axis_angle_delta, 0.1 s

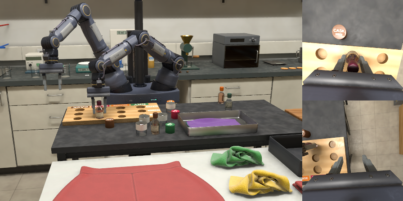R 404 -485 171, 25 0 -97, -1 -100 0, 59. L 467 -260 57, 17 0 -99, -1 -100 0, 43. Base. Camera 2005 -223 550, -95 14 -28, 15 99 -1

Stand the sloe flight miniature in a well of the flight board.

left position: 0.0 0.0 0.0; rotation: -0.50 -0.86 -0.12 0.1; gripper: 5.9
base: 0.0 0.0 0.0
